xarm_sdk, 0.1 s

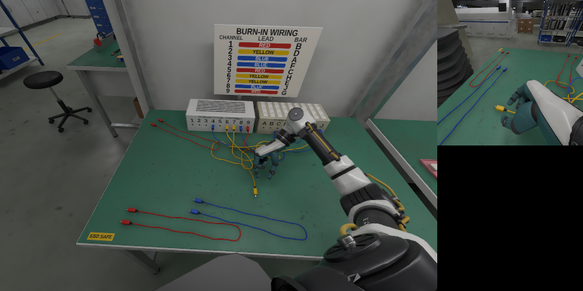R 351 -354 887, -50 30 -81, 51 86 0, 14, tips 16 26 125, 15 67 125, 7 44 74, -10 41 66, -21 39 59. Base. Head -25 44. Camera 85 -38 1435, 62 -30 -72, -42 -91 2
arm.set_servo_cartesian([350.5, -353.7, 887.2, -179.8, -35.7, 149.0])
arm.set_gripper_position(123)
arm.move_thumb(15.5, 26.3, 124.5)
arm.move_index(15.1, 66.6, 125.5)
arm.move_middle(6.6, 43.7, 74.2)
arm.move_ring(-10.1, 40.7, 65.6)
arm.move_little(-21.3, 39.1, 59.2)
base.move(0.0, 0.0, 0.0)
head.move(-25.0, 44.1)

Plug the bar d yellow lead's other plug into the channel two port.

arm.set_servo_cartesian([349.6, -354.9, 887.1, -179.9, -35.6, 149.0])
arm.set_gripper_position(121)
arm.move_thumb(15.4, 26.6, 124.5)
arm.move_index(15.5, 65.9, 125.4)
arm.move_middle(6.5, 43.9, 74.3)
arm.move_ring(-10.1, 40.8, 65.1)
arm.move_little(-21.0, 39.9, 58.4)
base.move(-7.4, 4.1, 1.6)
head.move(-24.9, 44.1)
